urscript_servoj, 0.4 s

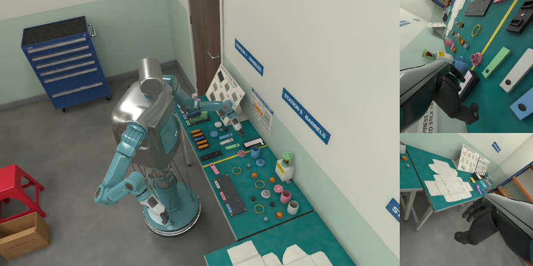R joints -21 50 63 132 59 -101 23, 287 -521 330, 1 0 -100, 91 -42 1, 38, tips 15 20 125, 21 73 125, 4 73 125. L joints 9 25 3 96 44 -65 -61, 481 332 72, 27 22 -94, -62 79 0, 39, tips 15 -10 115, 15 -83 115, 6 -43 74. Torso joints 397. Base. Camera 740 -1075 1536, -26 65 -71, 95 30 -7
servoj([-0.3751, 0.8697, 1.0973, 2.3063, 1.0266, -1.7643, 0.3975]) # right
rq_move(154) # right
set_thumb([0.015, 0.020, 0.125]) # right
set_index([0.021, 0.073, 0.125]) # right
set_middle([0.004, 0.073, 0.125]) # right
servoj([0.1590, 0.4401, 0.0440, 1.6787, 0.7760, -1.1395, -1.0561]) # left
rq_move(152) # left
set_thumb([0.015, -0.010, 0.115]) # left
set_index([0.015, -0.083, 0.115]) # left
set_middle([0.006, -0.043, 0.074]) # left
set_torso([0.397])
set_base([0.000, 0.000, 0.0000])

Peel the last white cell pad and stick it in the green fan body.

servoj([-0.3750, 0.8687, 1.0984, 2.3070, 1.0274, -1.7646, 0.3972]) # right
servoj([0.4821, 0.3703, -0.0817, 1.2567, 0.7567, -1.0262, -1.1687]) # left
set_thumb([0.014, -0.010, 0.114]) # left
set_base([0.000, 0.000, 0.0001])
